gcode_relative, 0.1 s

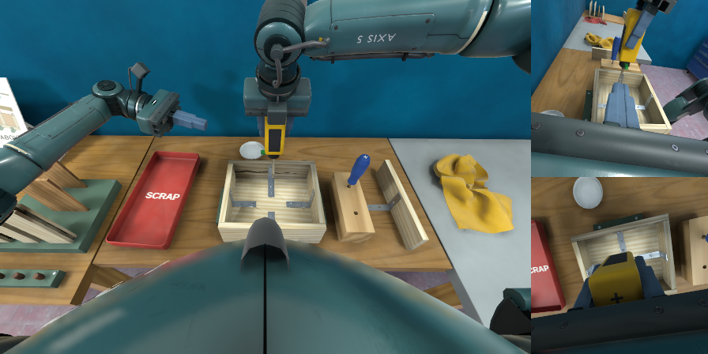R 466 -20 1045, 25 0 -97, -1 -100 0, 42. L 508 151 1029, -17 -96 -21, -98 18 -1, 0. Base. Head 0 52. Camera 105 0 1344, 62 0 -79, 0 -100 0

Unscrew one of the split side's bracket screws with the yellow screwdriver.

T1 G91 G1 X0.0 Y1.1 Z-17.5 A0.0 B0.0 C0.0 S31.9
